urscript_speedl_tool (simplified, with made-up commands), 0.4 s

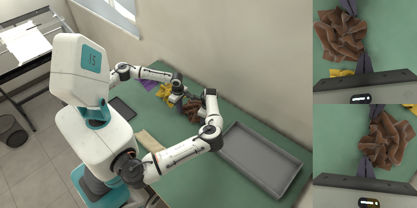R 202 1002 701, -4 100 7, 56 -4 83, 3. L 74 1002 792, 7 100 -5, -66 1 -75, 2. Base. Camera 1025, -6 76 65, 100 7 0

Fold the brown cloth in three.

right: speedl(in_tool([-0.013, -0.059, -0.094, -0.15, -0.09, 0.18]), a=5)
right: rq_move(248)
left: speedl(in_tool([0.004, 0.030, -0.090, 0.16, -0.06, 0.11]), a=5)
left: rq_move(248)
set_base([0.000, 0.000, 0.000])
